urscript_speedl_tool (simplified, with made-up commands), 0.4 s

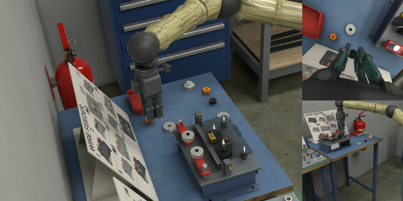R -93 893 1105, 1 100 0, 39 -1 -92, 20. Camera 1009, -7 61 79, 99 11 0

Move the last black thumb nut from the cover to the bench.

speedl(in_tool([-0.027, -0.047, 0.182, 0.00, 0.01, 0.43]), a=5)
rq_move(254)
